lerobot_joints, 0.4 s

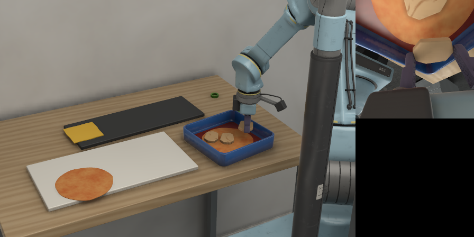R joints 35 23 39 126 -35 45 -45, 445 -23 71, 0 0 -100, 81 -59 0, 54. Torso joints 503. Camera -763 842 888, 78 -41 -47, -47 -88 -1
{"j1.pos": 35.4, "j2.pos": 23.1, "j3.pos": 39.2, "j4.pos": 125.9, "j5.pos": -35.1, "j6.pos": 44.6, "j7.pos": -45.0, "grip.pos": 76, "t1.pos": 502.9}

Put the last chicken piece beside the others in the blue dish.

{"j1.pos": 34.6, "j2.pos": 23.7, "j3.pos": 38.6, "j4.pos": 126.1, "j5.pos": -35.7, "j6.pos": 43.9, "j7.pos": -44.3, "grip.pos": 72, "t1.pos": 502.9}
